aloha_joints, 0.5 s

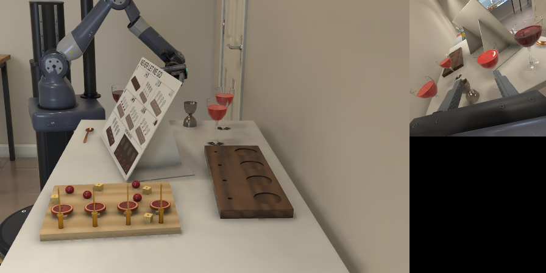R joints -79 48 84 -72 89 -34, 353 388 955, 89 -38 -24, -43 -88 -20, 64. Torso joints 442. Base. Camera 2107 -200 1348, -88 37 -31, 38 93 3
[-1.373, 0.846, 1.470, -1.255, 1.545, -0.596, 0.59, 0.442, 0.000, 0.000, 0.000]

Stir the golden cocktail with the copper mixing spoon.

[-1.301, 0.706, 1.396, -0.916, 1.834, -0.407, 0.59, 0.442, 0.000, 0.000, 0.000]
